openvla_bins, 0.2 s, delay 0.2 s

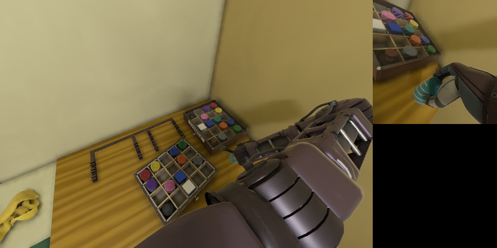R 258 158 642, 0 63 78, 61 -62 50, 35, tips 13 14 105, 20 62 106, 5 62 106, -8 34 54, -18 33 49. Base. Camera 1548, 0 -63 -78

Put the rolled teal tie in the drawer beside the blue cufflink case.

108 131 126 128 95 87 99 128 129 128 128 128 128 128 128 128 128 128 128 128 128 128 128 128 128
